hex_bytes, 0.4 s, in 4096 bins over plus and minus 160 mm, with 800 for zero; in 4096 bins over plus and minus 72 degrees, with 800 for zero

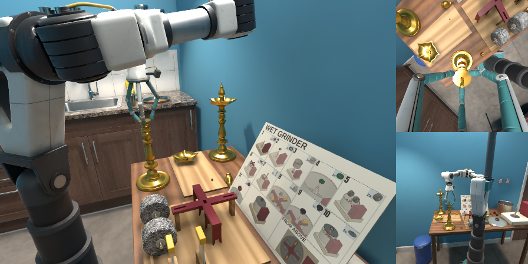R -218 230 785, 0 100 -1, -77 0 -63, 42, tips 0 -27 199, 23 13 199, -24 14 199. Base. Camera 509, -2 35 94, 100 5 0

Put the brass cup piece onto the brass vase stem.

7FE7FB80B800800800B9680077581789C862823766868823800800800
